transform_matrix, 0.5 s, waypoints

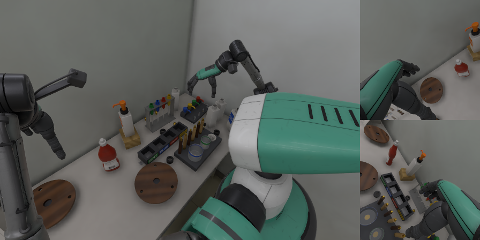R 415 -193 382, -2 0 -100, 85 53 -1, 86, tips 15 -4 124, 21 97 126, 4 97 125, -12 98 122, -28 98 106. L 482 352 471, 0 -1 -100, -100 0 0, 96, tips 15 12 123, 21 -106 124, 4 -106 125, -13 -107 122, -28 -104 102. Base. Camera 97 348 800, 45 -57 -69, -74 -67 7
right matrix: -0.526 0.850 -0.015 0.415 0.850 0.526 0.002 -0.193 0.010 -0.012 -1.000 0.382; gripper: 0.086; thumb: 0.015 -0.004 0.124; index: 0.021 0.097 0.126; middle: 0.004 0.097 0.125; ring: -0.012 0.098 0.122; little: -0.028 0.098 0.106
left matrix: -0.001 -1.000 -0.002 0.482 -1.000 0.001 -0.009 0.352 0.009 0.002 -1.000 0.471; gripper: 0.096; thumb: 0.015 0.012 0.123; index: 0.021 -0.106 0.124; middle: 0.004 -0.106 0.125; ring: -0.013 -0.107 0.122; little: -0.028 -0.104 0.102
base: 0.000 0.000 0.000

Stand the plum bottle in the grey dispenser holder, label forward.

right matrix: -0.223 0.975 -0.009 0.391 0.975 0.223 0.001 -0.276 0.003 -0.008 -1.000 0.331; gripper: 0.070; thumb: 0.015 0.002 0.124; index: 0.021 0.094 0.126; middle: 0.004 0.091 0.125; ring: -0.012 0.091 0.122; little: -0.028 0.093 0.108
left matrix: -0.001 -1.000 -0.001 0.481 -1.000 0.001 -0.008 0.352 0.008 0.001 -1.000 0.472
